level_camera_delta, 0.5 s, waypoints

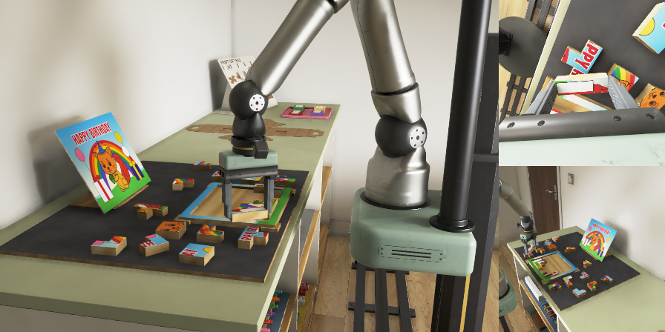R -1 370 1018, 0 100 -1, -94 0 -35, 76. Camera 1242, 0 26 96, 100 0 0

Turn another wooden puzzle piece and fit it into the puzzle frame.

R506511577501565500491
